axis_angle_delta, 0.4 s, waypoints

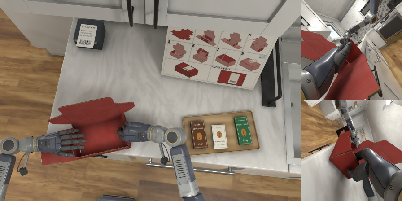R 565 -77 961, 38 47 -80, -33 87 36, 10, tips 15 34 122, 23 59 124, 7 59 126, -10 43 56, -22 42 51. L 482 138 909, 19 -64 -75, -9 74 -66, 30, tips 55 -104 74, 27 -144 97, 4 -153 102, -18 -145 97, -40 -123 85. Base. Camera 381 -194 1990, 30 3 -95, 11 -99 1

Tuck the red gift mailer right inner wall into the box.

right position: 0.0 0.0 0.0; rotation: 0.93 0.36 -0.01 7.0; gripper: 0.0; thumb: 0.6 3.4 -1.6; index: -0.2 -1.4 -0.5; middle: -0.2 -2.5 -1.3; ring: 0.0 0.0 0.0; little: 0.0 0.0 0.0
left position: 0.0 -0.2 -0.8; rotation: 0.91 0.40 -0.11 1.2; gripper: 2.8; thumb: 0.0 0.0 0.0; index: 0.2 0.4 0.4; middle: 0.0 0.0 0.0; ring: 0.0 0.0 0.1; little: 0.0 0.3 0.4
base: 0.0 0.0 0.0
